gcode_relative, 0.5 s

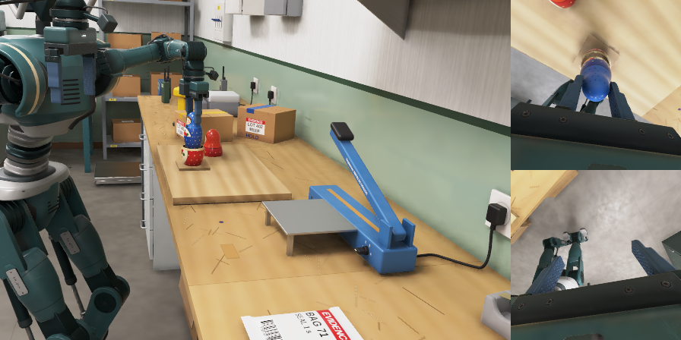R 313 -365 1222, 0 0 -100, 0 -100 0, 110. L 363 270 1063, 1 0 -100, 71 -71 0, 41. Base. Camera 813 -1259 1373, -15 95 -28, 98 17 5

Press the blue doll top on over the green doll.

T2 G91 G1 X-0.1 Y0.4 Z-46.2 A0.0 B0.0 C0.0 S30.8
